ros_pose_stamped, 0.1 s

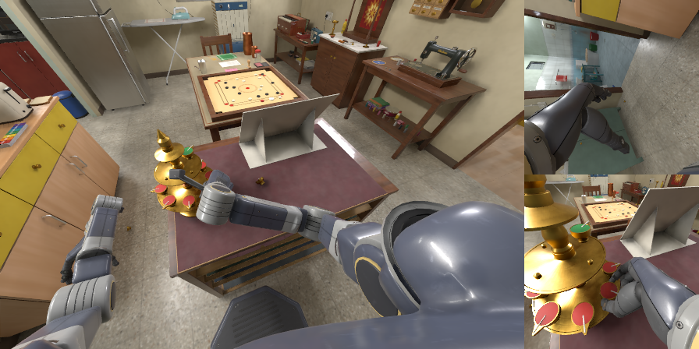R 485 33 959, 36 45 -82, 79 -62 1, 21, tips 15 22 124, 15 71 125, 6 45 63, -10 42 56, -22 42 51. L 431 468 761, -64 1 -77, -1 -100 0, 96, tips 15 12 123, 21 -106 124, 4 -106 125, -13 -107 122, -28 -104 102. Base. Head -20 50. Camera 106 -25 1438, 60 -22 -77, -34 -94 0
right_pose: {position: {x: 0.4846, y: 0.0328, z: 0.9595}, orientation: {x: -0.857, y: -0.417, z: -0.273, w: 0.129}}
right_gripper: {position: 0.0214}
right_thumb: {thumb_x: 0.0151, thumb_y: 0.0215, thumb_z: 0.1243}
right_index: {index_x: 0.0153, index_y: 0.0712, index_z: 0.1254}
right_middle: {middle_x: 0.0063, middle_y: 0.0447, middle_z: 0.0627}
right_ring: {ring_x: -0.0096, ring_y: 0.0424, ring_z: 0.0561}
right_little: {little_x: -0.0218, little_y: 0.0417, little_z: 0.0510}
left_pose: {position: {x: 0.4309, y: 0.4684, z: 0.7613}, orientation: {x: -0.940, y: 0.003, z: 0.342, w: 0.003}}
left_gripper: {position: 0.0960}
left_thumb: {thumb_x: 0.0151, thumb_y: 0.0120, thumb_z: 0.1231}
left_index: {index_x: 0.0211, index_y: -0.1057, index_z: 0.1242}
left_middle: {middle_x: 0.0040, middle_y: -0.1062, middle_z: 0.1253}
left_ring: {ring_x: -0.0125, ring_y: -0.1069, ring_z: 0.1215}
left_little: {little_x: -0.0281, little_y: -0.1044, little_z: 0.1022}
base: {forward: 0.0000, left: 0.0000, turn_left: 0.000}
head: {pan: -0.349, tilt: 0.873}

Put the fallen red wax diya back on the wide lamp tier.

right_pose: {position: {x: 0.4844, y: 0.0328, z: 0.9592}, orientation: {x: -0.857, y: -0.417, z: -0.273, w: 0.129}}
right_gripper: {position: 0.0221}
right_thumb: {thumb_x: 0.0151, thumb_y: 0.0200, thumb_z: 0.1243}
right_index: {index_x: 0.0153, index_y: 0.0727, index_z: 0.1255}
right_middle: {middle_x: 0.0063, middle_y: 0.0448, middle_z: 0.0627}
right_ring: {ring_x: -0.0097, ring_y: 0.0422, ring_z: 0.0560}
right_little: {little_x: -0.0215, little_y: 0.0417, little_z: 0.0509}
left_pose: {position: {x: 0.4309, y: 0.4682, z: 0.7614}, orientation: {x: -0.940, y: 0.003, z: 0.342, w: 0.003}}
base: {forward: 0.0000, left: -0.0001, turn_left: 0.000}
head: {pan: -0.348, tilt: 0.873}
